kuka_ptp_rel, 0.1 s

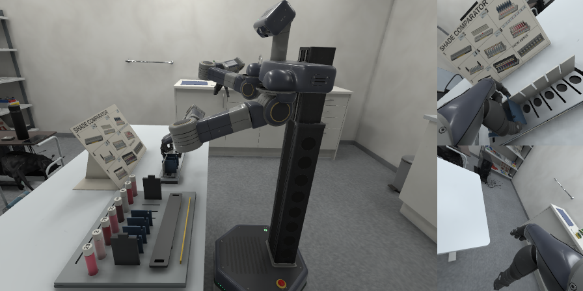R joints 40 103 84 86 -65 -93 -84, 222 -672 265, 0 0 -100, 77 -64 0, 96, tips 15 -12 123, 21 106 124, 4 106 125, -13 107 122, -28 104 102. L joints 9 74 -95 95 36 -86 91, 473 -43 81, 0 -1 -100, -100 -1 0, 40, tips 15 -9 124, 15 -82 125, 6 -45 63, -10 -43 56, -22 -41 51. Torso joints 510. Base. Camera 288 955 550, -3 -92 -38, -100 2 4

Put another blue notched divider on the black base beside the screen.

L: GRIP(43.5)
L: SET_thumb({thumb_x -0.5, thumb_y 6.6, thumb_z 0.0})
L: SET_index({index_x -0.2, index_y -6.7, index_z 0.2})
